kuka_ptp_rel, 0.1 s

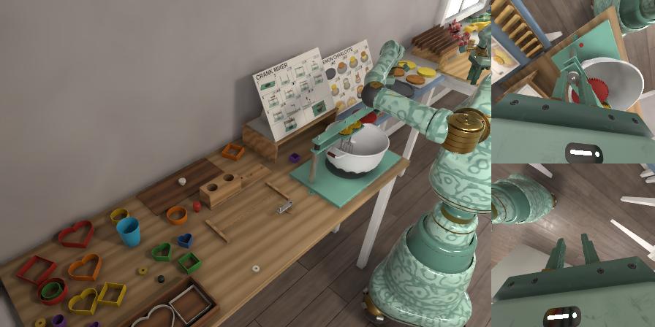R joints 109 103 -84 136 -126 133 -60, 256 -420 1118, -1 2 -100, 70 -71 -2, 31. L joints 94 3 -80 78 -137 123 -103, 474 -36 1084, 0 0 -100, -71 70 0, 21. Torso joints 373. Base. Camera -208 1373 1943, 56 -51 -65, -67 -74 0

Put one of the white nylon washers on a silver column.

L: PTP_REL {A1 -0.31, A2 0.04, A3 -0.13, A4 0.07, A5 -0.07, A6 -0.32, A7 0.18}
L: GRIP(0.0)
